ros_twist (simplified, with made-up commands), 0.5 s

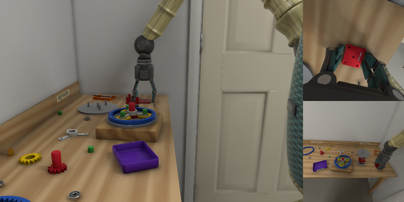R 669 -444 17, 0 0 -100, -98 -19 0, 64. Camera 392 642 295, 21 -94 -25, -98 -22 0

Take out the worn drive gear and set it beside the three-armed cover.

twist: {linear: {x: 0.000, y: 0.001, z: 0.022}, angular: {x: 0.00, y: 0.00, z: 0.00}}
gripper: {position: 0.064}
